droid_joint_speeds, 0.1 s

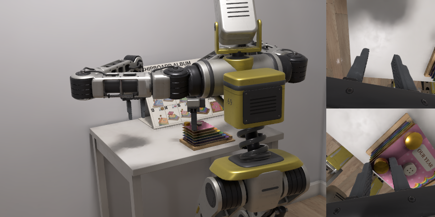R joints 100 -5 -101 111 -84 75 -134, 246 86 93, 0 0 -100, 92 -38 0, 31. L joints 98 78 -93 130 -85 93 -128, 323 297 144, 1 0 -100, 0 -100 0, 40. Torso joints 330. Base. Camera -1269 672 653, 92 -28 -29, -31 -95 -5

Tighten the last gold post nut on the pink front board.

[-0.05, 0.00, 0.04, 0.00, -0.04, 0.06, -1.34, 1.00, 0.00, 0.01, 0.00, 0.00, 0.00, 0.00, 0.00, 0.63, 0.000, 0.000, 0.000, 0.00]
